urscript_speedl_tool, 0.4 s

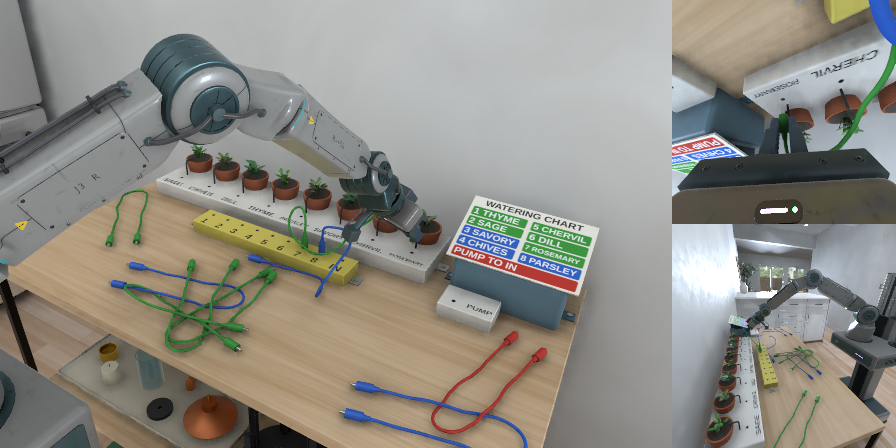R 169 539 893, 49 76 43, -65 -2 76, 13. Base. Camera 625, 2 51 86, 100 -4 0

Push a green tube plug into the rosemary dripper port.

speedl(in_tool([0.003, -0.001, 0.011, 0.00, 0.00, 0.00]), a=5)
rq_move(255)
set_base([0.000, 0.000, 0.000])
